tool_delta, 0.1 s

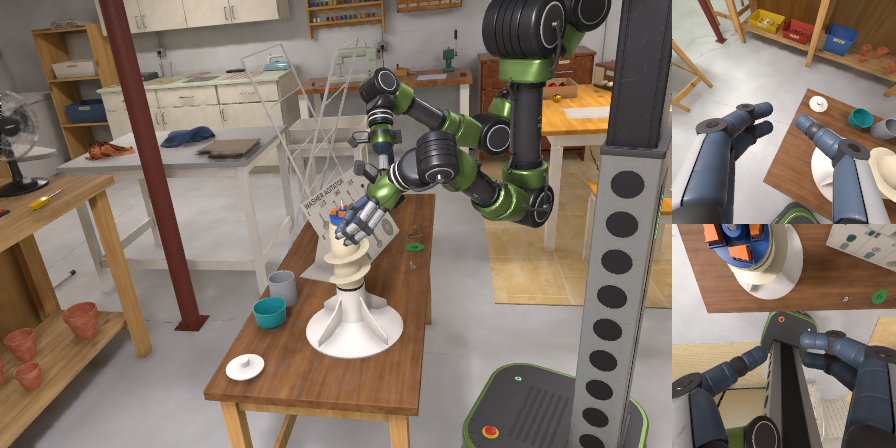R 85 445 1221, 5 100 3, 12 -4 99, 32, tips 0 -25 129, 12 24 131, -12 24 131. L -26 431 926, -75 64 -17, -19 4 98, 24, tips 0 21 146, 12 -20 146, -12 -19 146. Base. Camera 852, -4 41 91, 100 10 0

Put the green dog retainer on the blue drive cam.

R492553547500501512501t500500500i500500500m500500500 L500500499500500500501t500500500i500500500m500500500 B500500500
